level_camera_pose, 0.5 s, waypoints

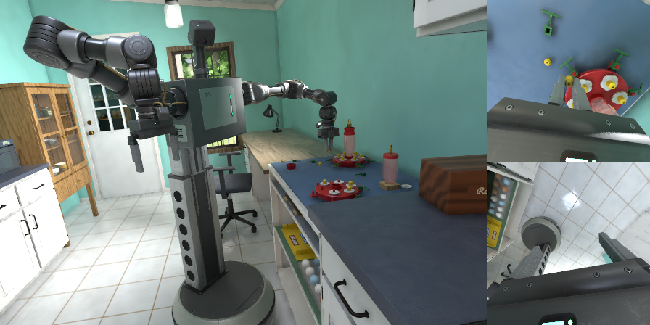R -251 171 749, 0 100 0, -61 0 -79, 110. L 454 382 1584, 1 100 0, 97 -1 23, 16. Base. Camera 481, -2 25 97, 100 10 0
R437543437500600500439500421110 L614596646501600500597499523016 B500500500

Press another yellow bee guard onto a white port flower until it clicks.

L595595601500600500597500523000
